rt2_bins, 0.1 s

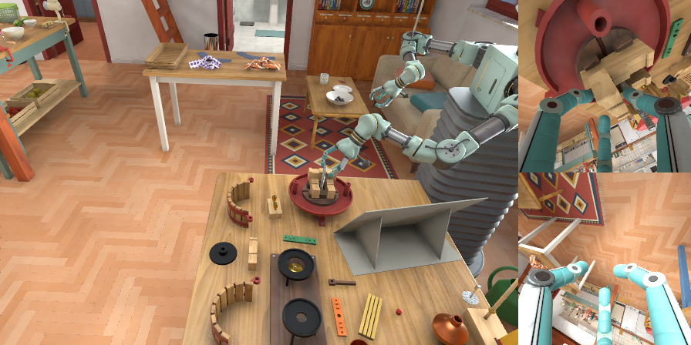R 473 -248 216, 50 -33 -80, 44 89 -9, 40, tips 0 -34 146, 20 11 147, -23 14 146. L 703 331 152, 52 20 -83, -23 97 9, 45, tips 0 38 148, 24 -13 147, -23 -13 146. Base. Camera 824 1429 940, 12 -78 -61, -98 -18 3

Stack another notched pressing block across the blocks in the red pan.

0 128 128 128 128 128 128 183 128 128 128 128 128 128 128 128 128 128 128 140 128 128 128 181 128 127 128 128 128 128 128 128 128 128 128 128
